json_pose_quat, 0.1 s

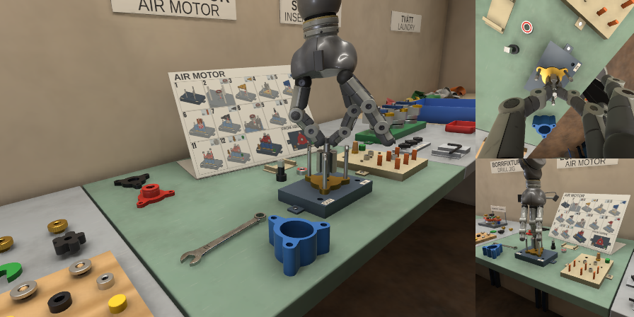R 498 -37 125, -6 -4 -100, -86 -50 8, 3, tips 0 -15 175, 30 95 176, 0 12 177, -30 100 175. Base. Camera 180 424 250, 76 -58 -28, -62 -78 -7
{"arm": {"position": [0.498, -0.037, 0.125], "rotation": [0.033, 0.866, -0.499, -0.017], "gripper": 0.003, "thumb": [0.000, -0.015, 0.175], "index": [0.030, 0.095, 0.176], "middle": [0.000, 0.012, 0.177], "ring": [-0.030, 0.100, 0.175]}, "base": [0.000, 0.000, 0.000]}

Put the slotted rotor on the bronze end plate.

{"arm": {"position": [0.498, -0.037, 0.126], "gripper": 0.000, "thumb": [0.000, 0.002, 0.168], "index": [0.030, 0.095, 0.177], "middle": [0.000, -0.014, 0.163]}}
